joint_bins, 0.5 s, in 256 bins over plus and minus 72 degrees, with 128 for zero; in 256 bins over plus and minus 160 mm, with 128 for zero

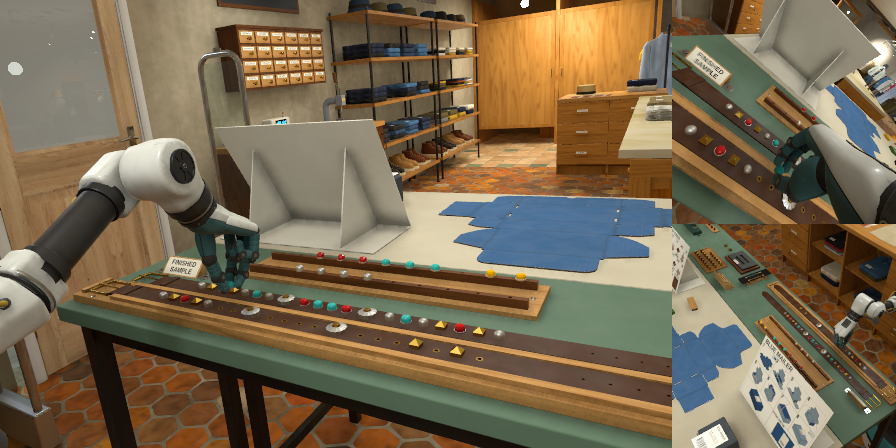R joints -3 25 122 21 -79 10, 418 -307 63, 0 0 -100, 100 6 0, 7, tips 14 34 124, 24 58 125, 6 56 126, -10 42 59, -21 41 54. Torso joints 418. Base. Camera -109 -859 343, 81 53 -27, 52 -85 -10

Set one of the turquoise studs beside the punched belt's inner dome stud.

128 128 128 128 128 128 0 128 128 128 128 128 128 128 128 128 128 128 128 128 128 128 128 128 128 128
